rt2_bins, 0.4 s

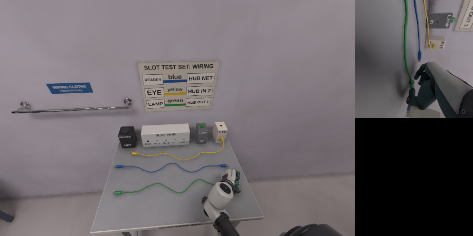R 298 -440 10, -23 -73 -64, 96 -29 0, 14, tips 17 26 106, 17 67 108, 7 44 74, -10 40 66, -21 39 59. Base. Camera 73 -35 706, 73 -29 -62, -37 -93 0

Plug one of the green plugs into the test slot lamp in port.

0 128 128 122 128 128 128 217 128 128 128 128 128 128 128 128 128 128 128 128 128 128 128 128 128 128
